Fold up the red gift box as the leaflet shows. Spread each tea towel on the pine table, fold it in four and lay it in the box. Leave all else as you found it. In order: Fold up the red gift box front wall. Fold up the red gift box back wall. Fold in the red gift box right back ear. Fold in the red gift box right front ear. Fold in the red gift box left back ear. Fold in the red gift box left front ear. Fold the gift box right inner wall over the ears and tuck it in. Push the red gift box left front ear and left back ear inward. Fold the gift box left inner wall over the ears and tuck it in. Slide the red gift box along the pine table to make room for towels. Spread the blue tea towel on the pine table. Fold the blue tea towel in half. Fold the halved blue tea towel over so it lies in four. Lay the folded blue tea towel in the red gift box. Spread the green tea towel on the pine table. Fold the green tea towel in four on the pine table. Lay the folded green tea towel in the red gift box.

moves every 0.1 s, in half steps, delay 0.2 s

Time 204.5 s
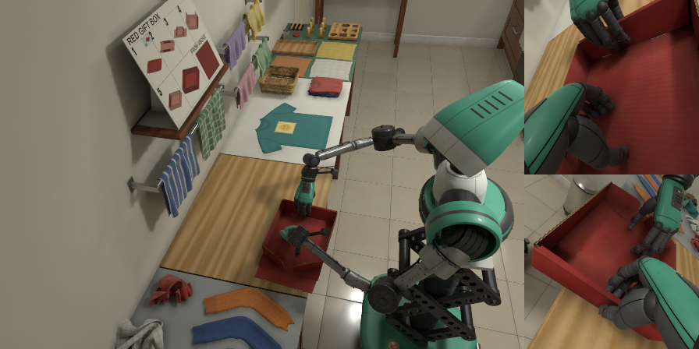C543 R532817531501600502468502405016t517534625i522564625m504565625r487562620l473561609e615763580 L515820489499600500517501402059t515489624i521415625m504414625r488415622l474417611e580785412

R498500509490502502500t506542478i498477491r500492497
R496500507489502504500
R496498507489502504500
R496498507489502504500
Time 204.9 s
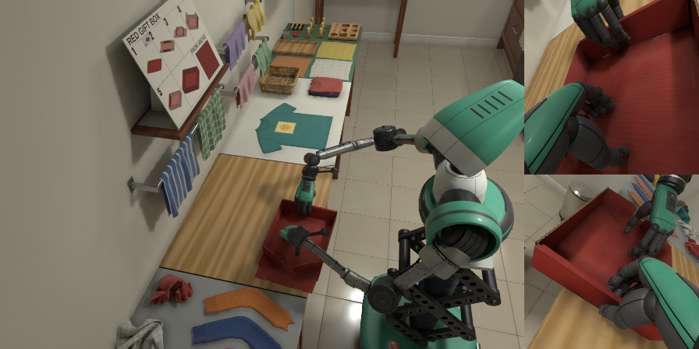C543 R532817531499600495468495406015t517535625i521564625m504565625r487562620l473561609e617764581 L515820489499600500517501402059t515489624i521415625m504414625r488415622l474417611e580785412

R496496507489502504500
R496496507489502504500
R495496506488502505500t506540479m501484493
R495494506488504505500i499475489m501483492r501490496l500501500
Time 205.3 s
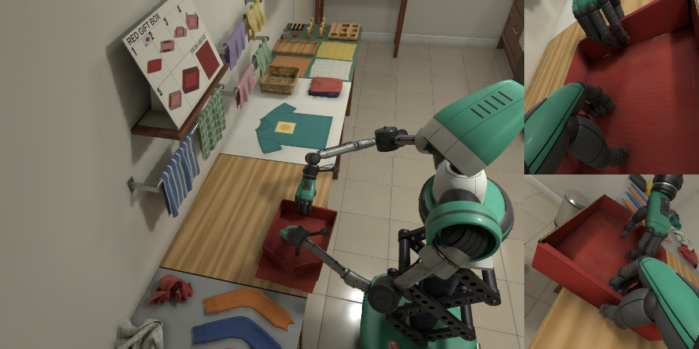C543 R532817532496599487468487406014t516536625i521565625m504565626r486563621l473561609e619766582 L515820489499600500517500402059t515489624i521415625m505414625r488415622l474417611e580785412

R496494505489504504500
R496496505493502502500
R493496505496502502500
hold
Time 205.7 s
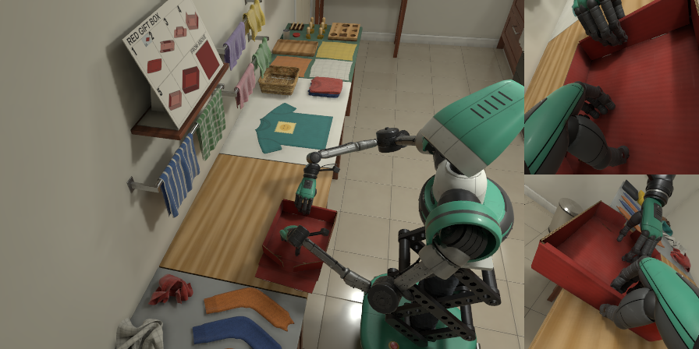C543 R532816532494598480469479407014t515535625i515564624m504564625r486563621l473562609e620767582 L515820489499600500517500402059t515489624i521415625m505414625r488415622l474417611e580785412

hold
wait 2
R497502500500500500500
hold
hold
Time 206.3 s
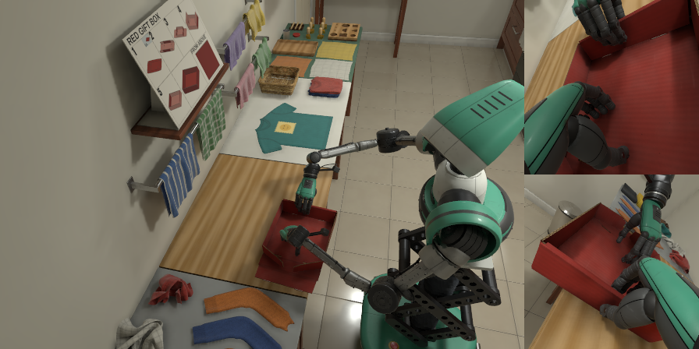C543 R532816532494598480469479407014t516535625i515564624m504564625r486563620l473562609e620767582 L515820489499600500517500402059t515489624i521415625m505414625r488415622l474417611e580785412

Rt506539480m501485493r502492496l500499500
R497502500500500500500
hold
hold
hold
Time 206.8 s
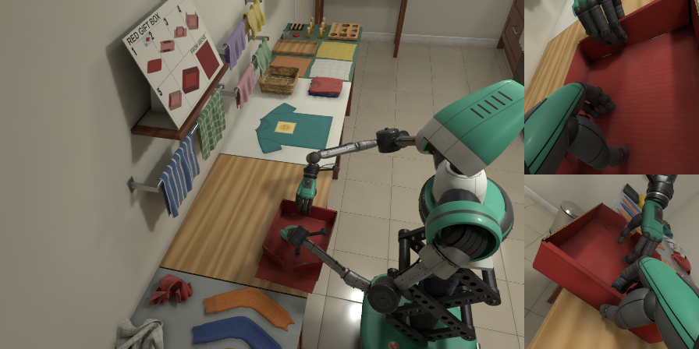C543 R532816532494598480471479407014t516535625i516564624m504564625r487562620l473561609e620767581 L515820489499600500517500402059t515489624i521415625m505414625r488415622l474417611e580785412

Rt503529488i504480493m501489496r501495498
Rt501509498i502495499m500497499r500499500
Rt500499500i499501500m500501500r500501500l500501500
Rt500499500i499501500m500501500r500501500l500502500
Rt500499499i499502499m500502499r500502500l500503500
Rt500498499i499502499m500502499r500502500l500503500
Rt500494499i499505500m500504499r500506500l500507500
